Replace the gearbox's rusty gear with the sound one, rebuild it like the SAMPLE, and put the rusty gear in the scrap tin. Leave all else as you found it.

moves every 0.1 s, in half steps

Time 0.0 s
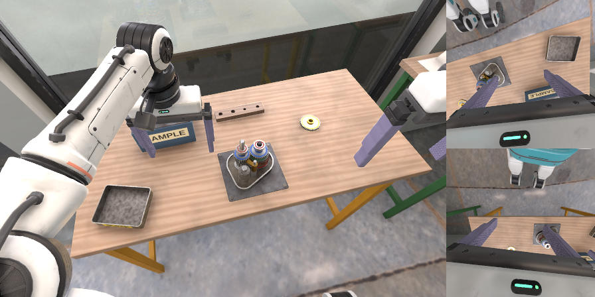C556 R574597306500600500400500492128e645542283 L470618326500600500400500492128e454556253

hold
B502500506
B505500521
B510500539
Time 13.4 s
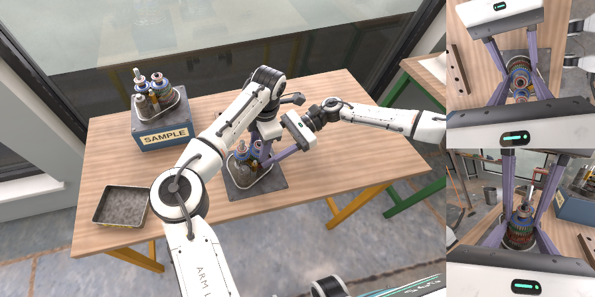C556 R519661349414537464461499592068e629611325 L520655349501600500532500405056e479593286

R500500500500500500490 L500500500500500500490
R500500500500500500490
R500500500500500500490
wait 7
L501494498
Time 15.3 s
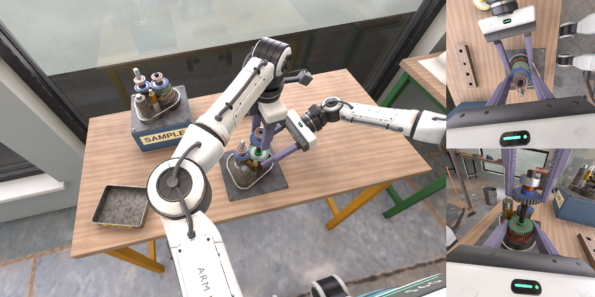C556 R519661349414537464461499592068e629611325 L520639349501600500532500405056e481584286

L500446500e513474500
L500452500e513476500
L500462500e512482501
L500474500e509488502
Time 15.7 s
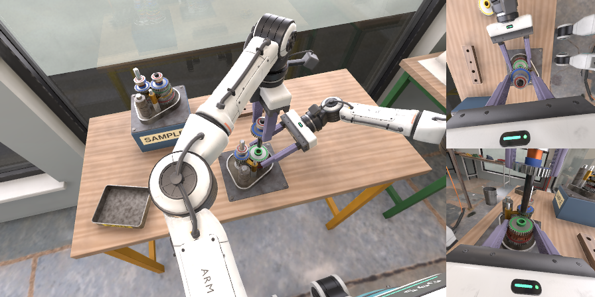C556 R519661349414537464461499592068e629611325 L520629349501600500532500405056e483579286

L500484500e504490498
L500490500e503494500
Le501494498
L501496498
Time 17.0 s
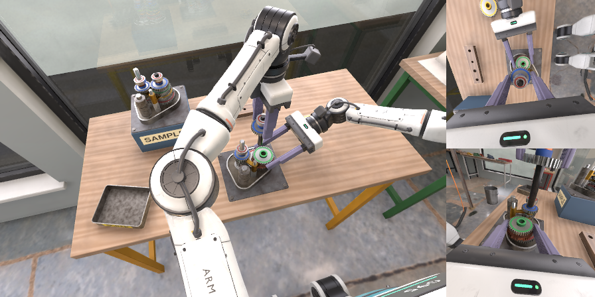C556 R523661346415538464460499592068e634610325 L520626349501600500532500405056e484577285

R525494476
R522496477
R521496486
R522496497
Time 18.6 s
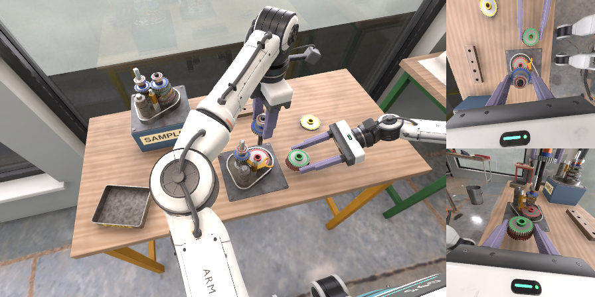C556 R549662344409538484483500599068e667606314 L520626349501600500532500405056e484577285

R511528498
R505536496
R501534498
R500528500
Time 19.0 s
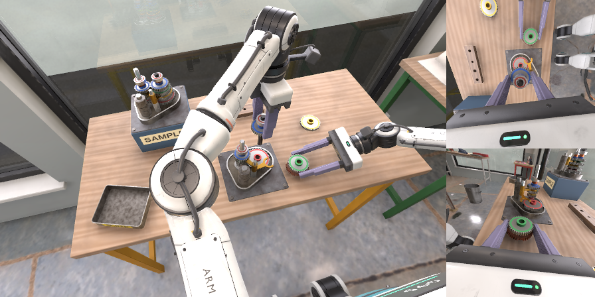C556 R551669344409538486485500599068e667611313 L520626349501600500532500405056e484577285

R500518500
R501512498500502500522
R501504498
R501502498
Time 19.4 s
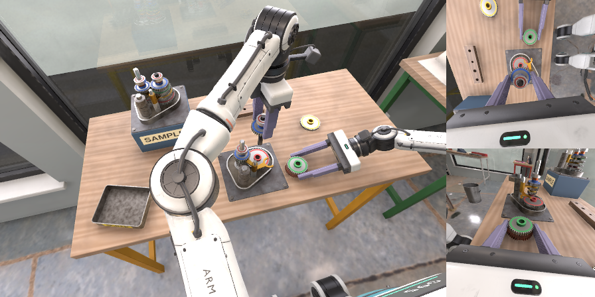C556 R551672344408538487485500599068e666613313 L520626349501600500532500405056e484577286

hold
R501502498500500500500
hold
hold
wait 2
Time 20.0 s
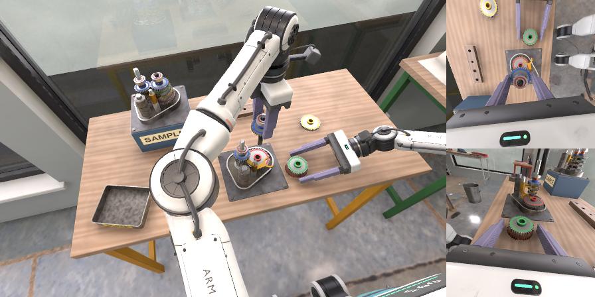C556 R551673344408538487485500599090e666613313 L520626349501600500532500405056e484577286

R509490502
R518476503
R527460508
R536452515500504500500
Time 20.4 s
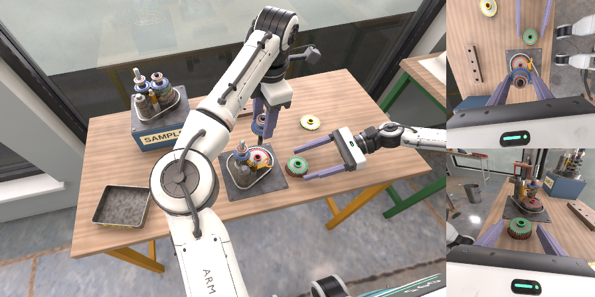C556 R554668345408538487486500599090e669610311 L520626349501600500532500405056e484577286

R540460533500510500500
R538476553500516500503e518482489
R538488576499524502500e509492494
R540496593500530500500e506502495
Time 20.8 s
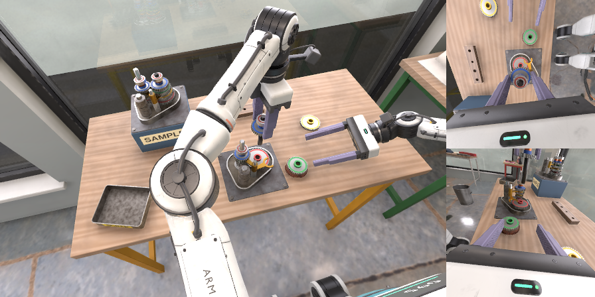C556 R563662356407538498498500600090e674606309 L520626349501600500532500405056e484577285

R543500600502532501500e506500495
R544502601502534501500e500504500
R543500600500534500500
R540500593500532500500
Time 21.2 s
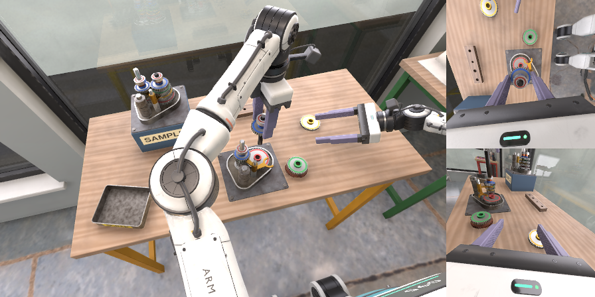C556 R573662378410537521522500597093e674607308 L521626349501600500532500405056e484577286

R534506575500526500500
R525508556500518500500
R513514532500510500500
R505518514501506498500 L500496500
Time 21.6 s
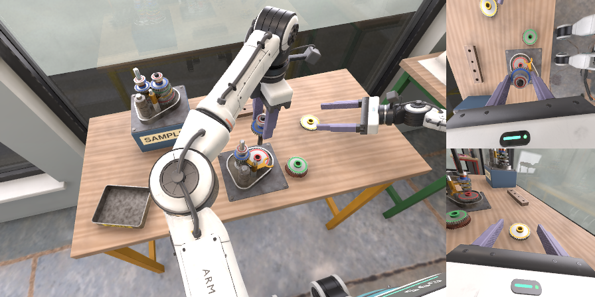C556 R578663390413537533535500594093e672609309 L520626349501600500532500405056e484577285

R502514504
R500506500
R500502500
hold
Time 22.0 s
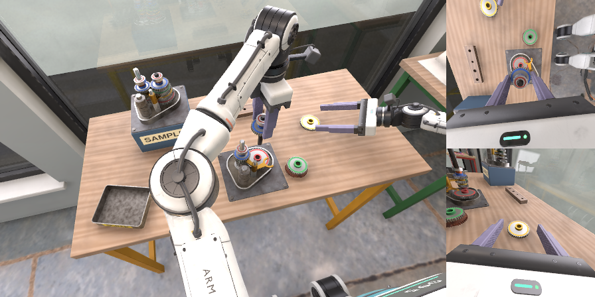C556 R578666391414538534537500593093e672610309 L520626349501600500532500405056e484577286

hold
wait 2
R492506501
R483514502
R476522505499500502500
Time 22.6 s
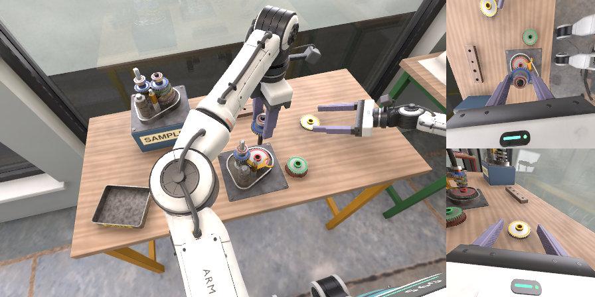C556 R576668392414537534537500593093e671611310 L520626349501600500532500405056e484577286

R472526507
R478522506
R486516505502500501460
R493508502502500501460
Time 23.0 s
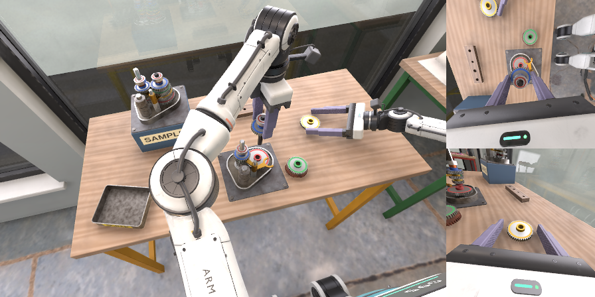C556 R572672393413537534537500593093e666615312 L520626349501600500532500405056e484577286

R497504500500500500460
hold
R500500500500500500460
R500500500500500500490
R500500500500500500490
R500500500500500500490
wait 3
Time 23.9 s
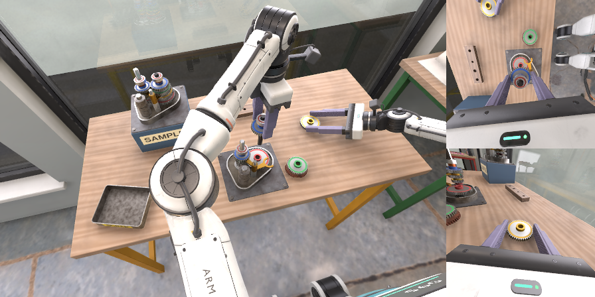C556 R571673393413537534537500593069e666616312 L520626349501600500532500405056e484577286

R500488500
R498474499
R495454496502498501500
R493444490500496500500
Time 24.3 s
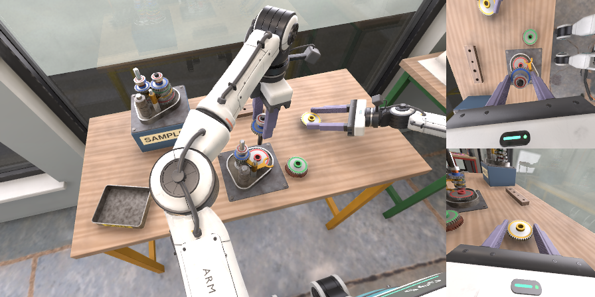C556 R571668393413537534536500593069e667613312 L520626349501600500532500405056e484577286

R484456475500488500500
R474474461502480501500e497478508
R461488446502474501500e487490510
R452494434499468502500
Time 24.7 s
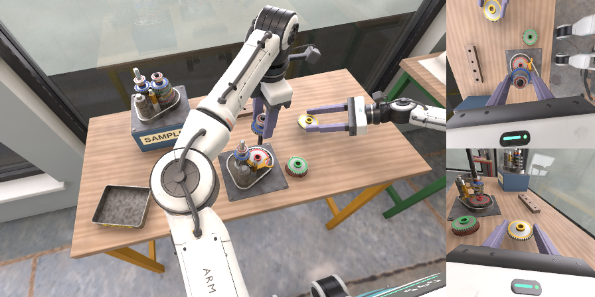C556 R564661383409537519520500598069e667608313 L521626349501600500532500405056e484577286

R448496426499466502500
R451500426500466500500
R448498426502464501500
R450498427502464501500
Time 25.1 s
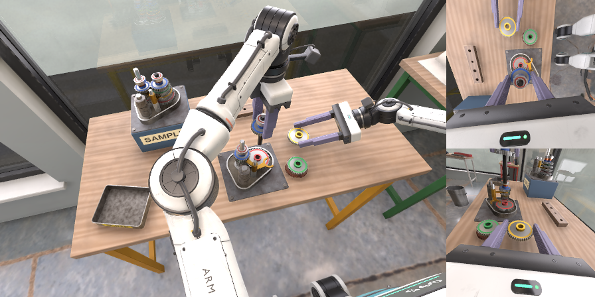C556 R553662367407537494493500600069e661609317 L520626349501600500532500405056e484577286

R450498427500464500500
R450496427500466500500e457496520
R454496435500470500500e454496521
R464498445500474500500e462500514
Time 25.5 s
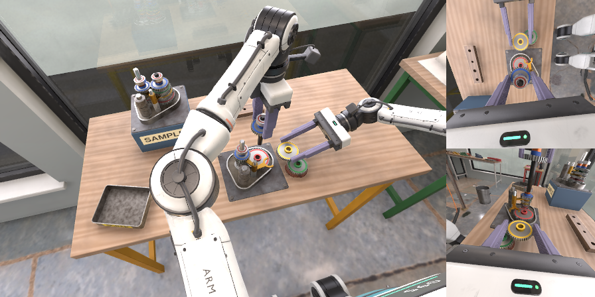C556 R542661352412537471469500595069e652609321 L520626349501600500532500405056e484577286

R474498461500480500500e471502508
R485500474499488502500e481502506
R492498487499494502500e486500505
R495498494e493500502
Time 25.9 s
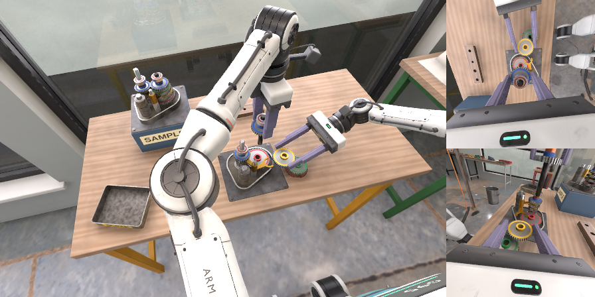C556 R539661347414537464461500592069e647609322 L521626349501600500532500405056e484577286

R498498496500498500500e497502500
R500498497
hold
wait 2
R494500498
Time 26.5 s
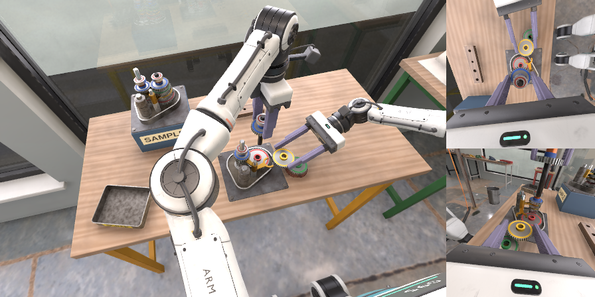C556 R538661347415537463460500592069e646609323 L520626349501600500532500405056e484577286

R486502495
R479502492
R474500491503500500500
R471496488
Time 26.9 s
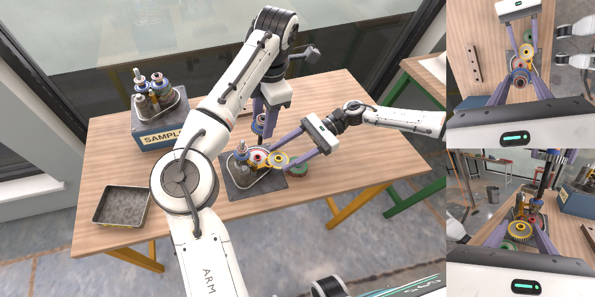C556 R534662345415537463460500592069e644610323 L520626349501600500532500405056e484577286

R472492487
R475490486
R477492488
R479494494
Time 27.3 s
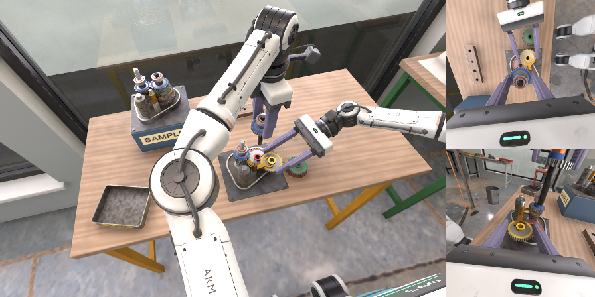C556 R528661342415538463460499592069e641609324 L520626349501600500532500405056e484577286

R482496501
R482498511
R481498518
R479498522499502502500
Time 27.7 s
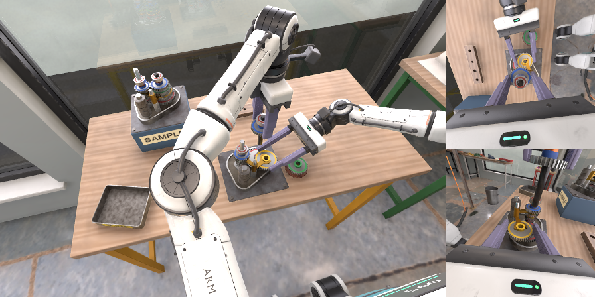C556 R524661345415538463460500592069e636610325 L520626349501600500532500405056e484577286

R477498518
R478498513
R480498510
R485498506
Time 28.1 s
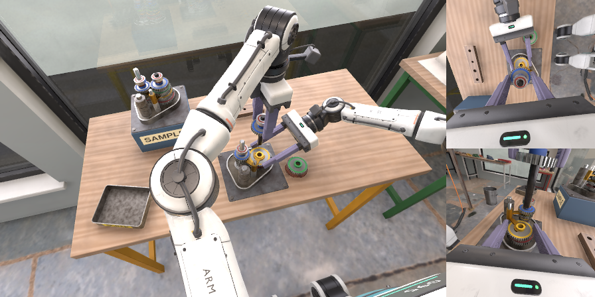C556 R519661348415537464461500592069e630611325 L520626349501600500532500405056e484577286

R490502503500500500518
hold
hold
hold
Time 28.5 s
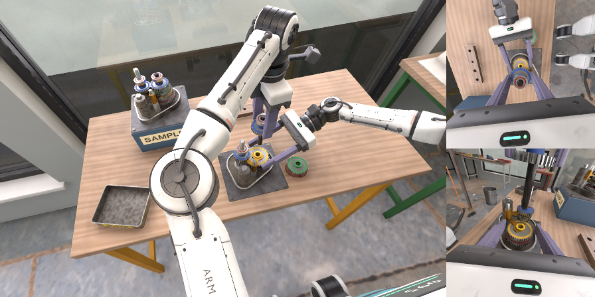C556 R518661348415537464461500592082e628611325 L520626349501600500532500405056e484577286

hold
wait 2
R500502500
hold
hold
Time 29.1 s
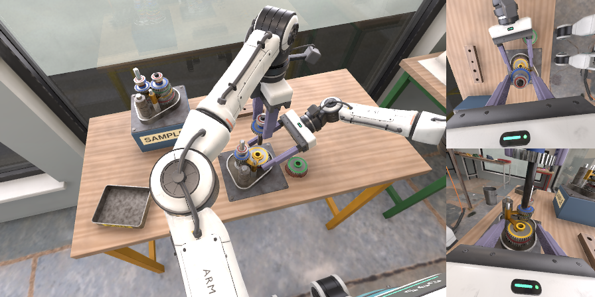C556 R518661348415537464461500592087e628612325 L520626349501600500532500405056e484577286

hold
R512494504
R524488508
R538486509502502501500e534482501
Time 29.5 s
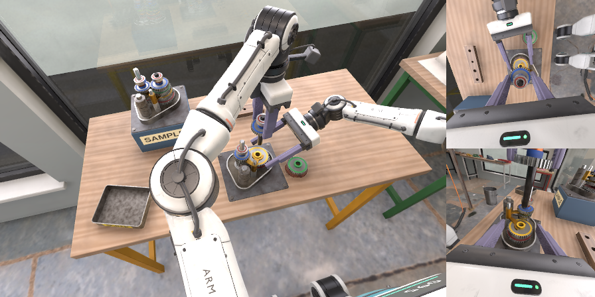C556 R522660349415537464461500592087e630611325 L520626349501600500532500405056e484577286

R551488506502506501500
R567496498500512500500
R583506490500516500500
R594508485500520500500
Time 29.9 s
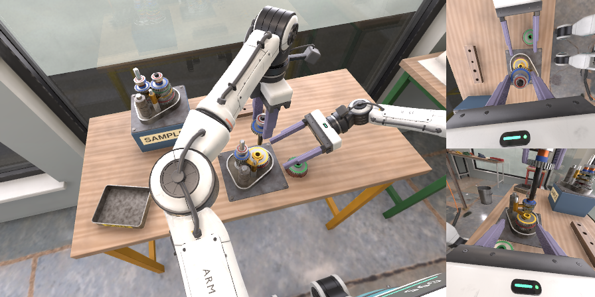C556 R537660349411537473471499596087e648608322 L520626349501600500532500405056e484577286

R596508482498522499500
R583508482498518499500
R566506485500512500500
R544504491500508500500
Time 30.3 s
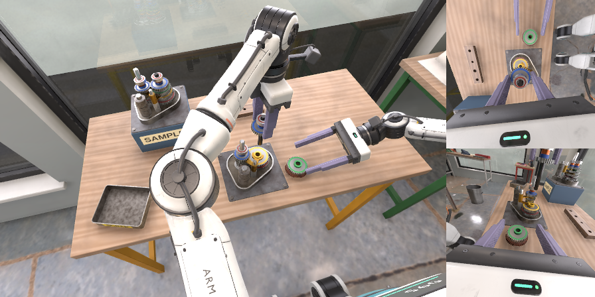C556 R554661345409538485484499599087e669607312 L520626349501600500532500405056e484577286

R526502495500504500500
R512502497500502500500e509494494
R506500499
R504498501
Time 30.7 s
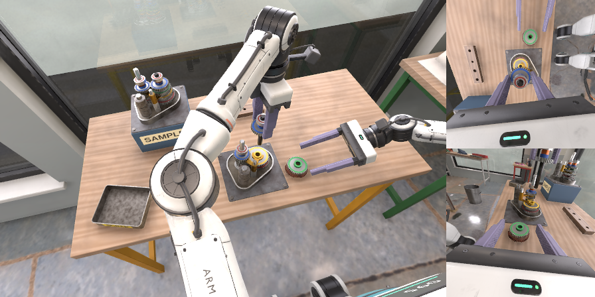C556 R557661345408538487485499599087e672606310 L520626349501600500532500405056e484577285

R503500500
hold
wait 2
R493506500
R484514498
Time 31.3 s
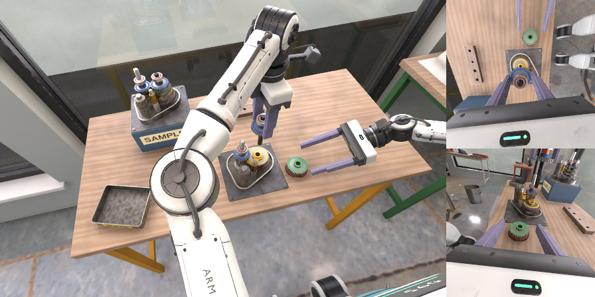C556 R557662345408538487485499599087e672606310 L520626349501600500532500405056e484577286

R475522496499502502500
R471526496
R478522496
R487514498500500500460
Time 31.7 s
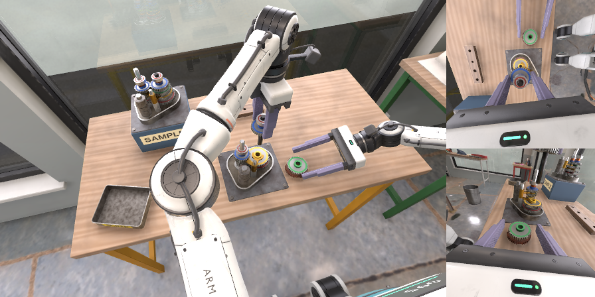C556 R551667344408537487486500599087e668610312 L520626349501600500532500405056e484577286

R494508498498500499460
R496504499500500500460
hold
R500500500500500500460
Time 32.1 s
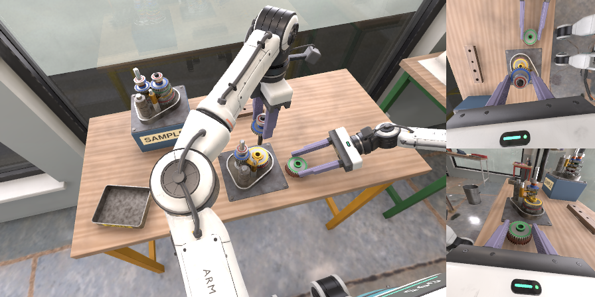C556 R550668344408537487486500599062e667611313 L520626349501600500532500405056e484577286

R500500500500500500490
R500500500500500500490
R500500500500500500490
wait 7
R500488500
R500472500
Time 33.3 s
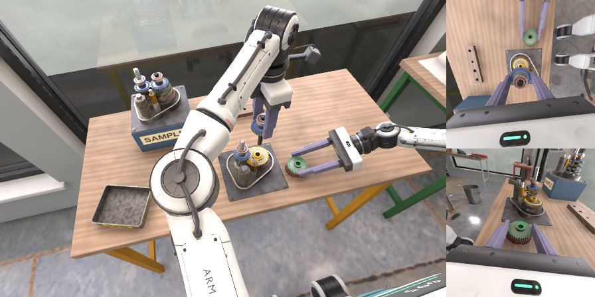C556 R550668344408537487486500599062e667610313 L520626349501600500532500405056e484577285

R495452504500498500500
R488442509500494500500
R473452520500486500500e460478527
R458470529499480502500e430490540
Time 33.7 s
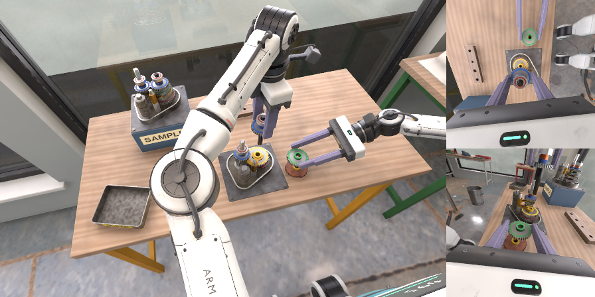C556 R547658346409538482480500598062e664605316 L521626349501600500532500405056e484577286

R450486537500476503500
R450496540502476501500
R460500530500482500500
R474498518500490500500
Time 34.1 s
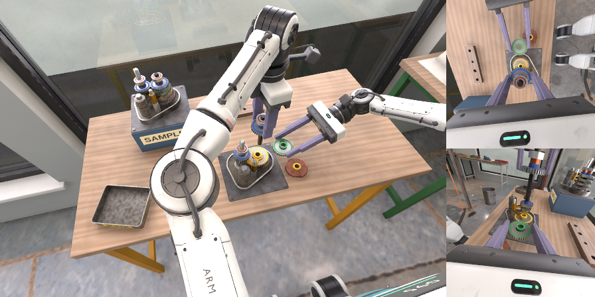C556 R537656354414537466463501593062e643607324 L520626349501600500532500405056e484577286

R487498510502496501500
R495498506502498501500
R498500503
hold
